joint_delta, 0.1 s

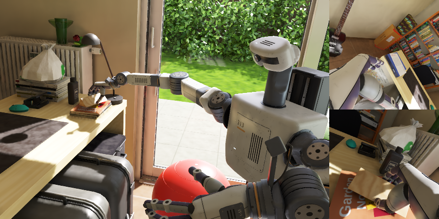R joints 54 93 -65 44 103 -26 11, 398 -932 75, 37 -17 -91, 46 -82 34, 41, tips 16 18 124, 21 75 125, 4 75 125, -12 75 121, -27 74 109. L joints 48 37 8 107 73 -85 84, 578 261 307, 25 -95 -18, -92 -29 25, 96, tips 15 12 123, 21 -106 124, 4 -106 125, -13 -107 122, -28 -104 102. Torso joints 512. Base. Camera 836 668 643, -46 -82 -35, -88 47 7

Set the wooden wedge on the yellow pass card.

R491500490504499514511485t501521496i500490498m500495499r500498500l500499500 L499500501500500500500500 B500500500
